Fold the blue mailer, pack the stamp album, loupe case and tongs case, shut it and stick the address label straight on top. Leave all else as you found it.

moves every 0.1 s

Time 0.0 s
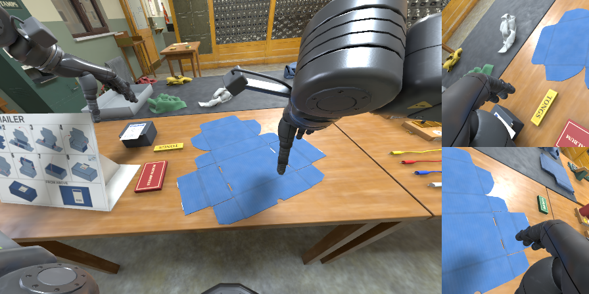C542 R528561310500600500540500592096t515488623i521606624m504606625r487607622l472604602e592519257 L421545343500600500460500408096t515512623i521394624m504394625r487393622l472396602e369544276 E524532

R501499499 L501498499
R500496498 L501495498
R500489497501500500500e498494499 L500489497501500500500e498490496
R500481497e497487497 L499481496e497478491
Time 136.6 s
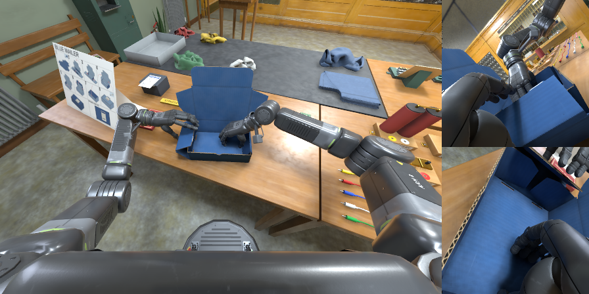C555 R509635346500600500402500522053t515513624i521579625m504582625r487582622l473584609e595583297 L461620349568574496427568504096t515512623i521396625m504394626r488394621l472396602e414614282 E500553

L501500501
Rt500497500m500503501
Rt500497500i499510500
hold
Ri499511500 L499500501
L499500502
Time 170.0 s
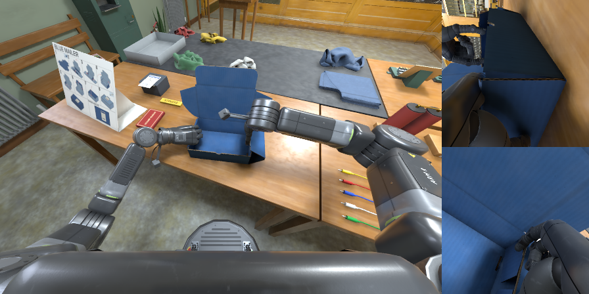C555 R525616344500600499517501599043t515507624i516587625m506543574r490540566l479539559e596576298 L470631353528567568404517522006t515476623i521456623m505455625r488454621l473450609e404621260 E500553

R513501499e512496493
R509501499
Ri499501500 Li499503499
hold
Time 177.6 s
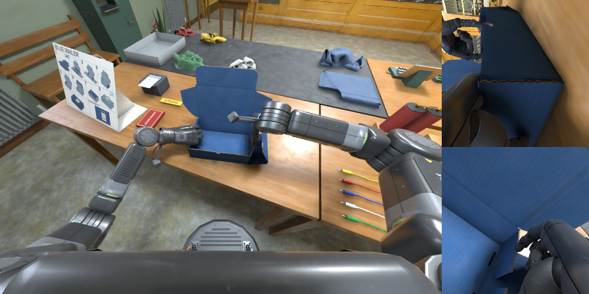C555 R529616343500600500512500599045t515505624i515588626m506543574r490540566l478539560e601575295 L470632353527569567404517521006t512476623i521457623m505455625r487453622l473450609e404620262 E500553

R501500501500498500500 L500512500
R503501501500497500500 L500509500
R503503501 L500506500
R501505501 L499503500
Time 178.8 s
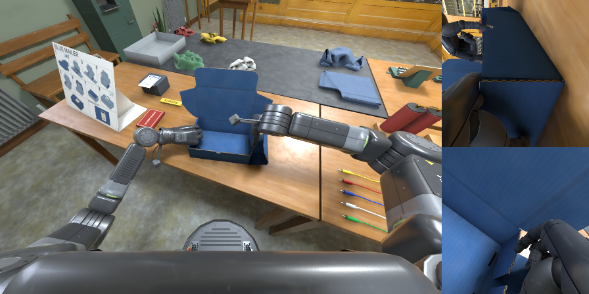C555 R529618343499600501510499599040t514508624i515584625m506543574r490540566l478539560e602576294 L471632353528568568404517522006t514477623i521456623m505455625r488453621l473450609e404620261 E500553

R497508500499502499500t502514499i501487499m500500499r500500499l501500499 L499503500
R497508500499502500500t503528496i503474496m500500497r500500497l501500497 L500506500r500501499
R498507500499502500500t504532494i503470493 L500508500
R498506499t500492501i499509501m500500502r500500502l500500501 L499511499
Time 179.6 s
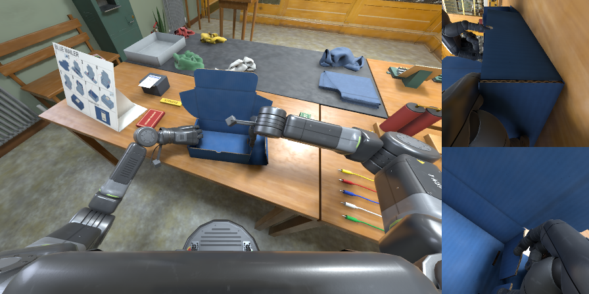C555 R528620343500600500513500599033t516514624i515581625m506543574r490540566l479539559e600578295 L470632353526570566404517521006t513476623i521456623m505455625r488453621l473450609e404620262 E500553

Ri500503500 L500500501
Rt499498500
Ri500499500
hold
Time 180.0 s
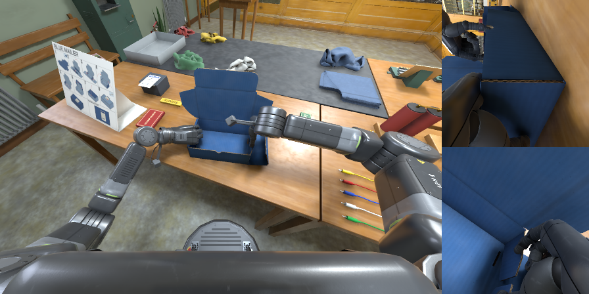C555 R528620343500600500514500599036t515512624i515583625m506543574r490540566l479539560e600578294 L471632353527569567404517521006t513476624i521456623m505455625r488453621l473450609e404620261 E500553

L499506499502500499500
R501499498i500499500 L499514499503500499500
L499518499
L499520499
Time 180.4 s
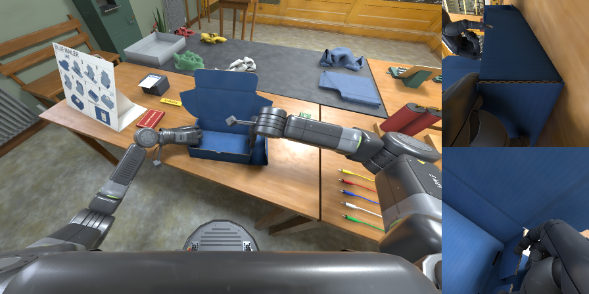C555 R528620343500600500514500599035t516512624i515582625m506543574r490540566l479539560e600578295 L470632353527568568404518521006t513476624i521456623m505455625r488453621l473449609e404621261 E500553

hold
L498517499
hold
hold
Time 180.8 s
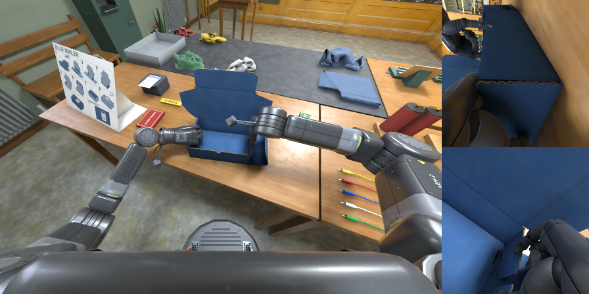C555 R528620343500600500514500599035t516512624i515581625m506543574r490540566l479539560e600578295 L470633353526570567404517520006t512476624i521456623m505455625r488453621l473449609e403620262 E500553

R499495500500501500500t498500500
R499490499i499500500
R501489500500501500500
R505491501
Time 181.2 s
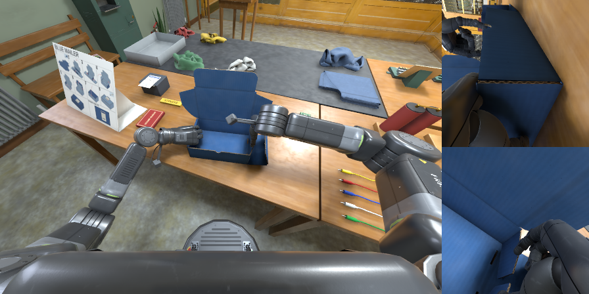C555 R528617342500600500515500599035t514512624i515581625m506543574r490540566l479539560e600577295 L470633353526570567404517520006t512476624i521456623m505455625r488453621l473449609e403620262 E500553

R509495500
R512498499t501500500i501500500
R511504499
R508508500
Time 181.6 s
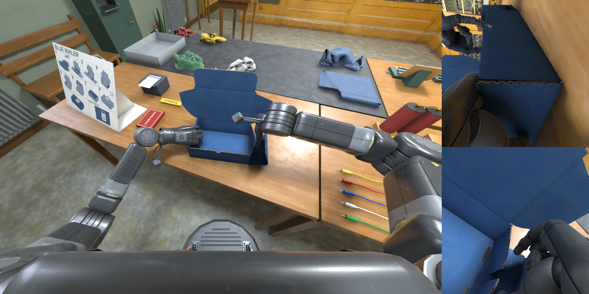C555 R533616342500600501515500599035t515512624i515581625m506543574r490540566l479539560e604576293 L470633353526570567404517520006t512476624i521456623m505455625r488453621l473449609e403620262 E500553

R503511501
R499511502
R495509503
R491506503
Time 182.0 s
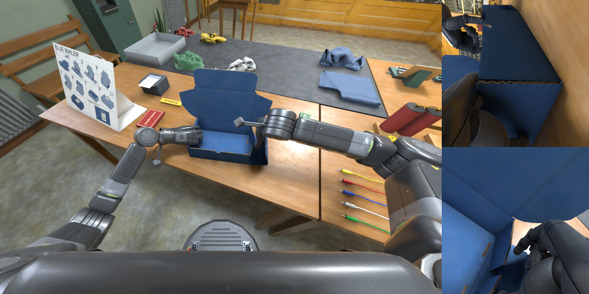C555 R533621342500600500515500599035t515512624i515581625m506543574r490540566l479539560e605578291 L470633353526570567404517520006t512476624i521456623m505455625r488453621l473449609e403620262 E500553

R488503503
R487501503
R488499503
R489498503
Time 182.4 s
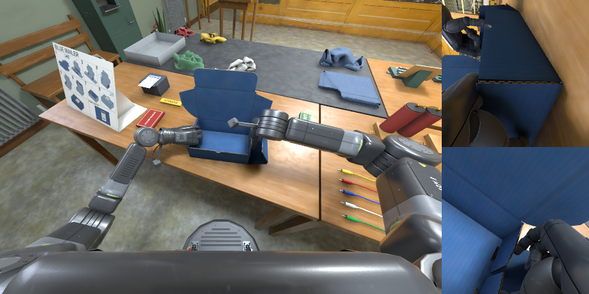C555 R529621342500600500515500599035t515512624i515581625m506543574r490540566l479539560e601579294 L470633353526570567404517520006t512476624i521456623m505455625r488453621l473449609e403620262 E500553

R493496503
R496493502
R499486501e500490504
R500479501500499500500
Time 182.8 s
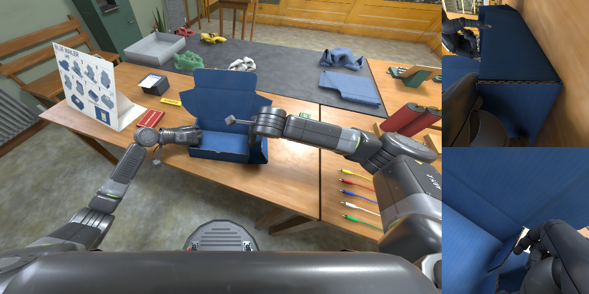C555 R527618342500600501515499599035t515512624i515581625m506543574r490540566l479539560e600578296 L470633353527570567404517520006t512476624i521456623m505455625r488453621l473449609e403620262 E500553

R504472500501495500500
R507468498503490501500
R512472495507483502500
R516481493509477503500
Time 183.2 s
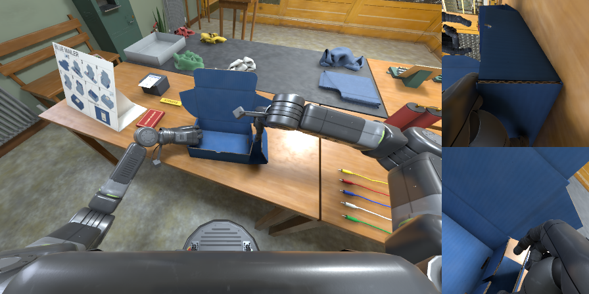C555 R531606341498600506502494600035t515512624i515581625m506543574r490540566l479539560e607572292 L470633353527570567404517520006t512476624i521456623m505455625r488453621l473449609e403620262 E500553

R518488491511473504500
R519490491511471504500 L499516500
R519491492511470504500
R519492492511471504500
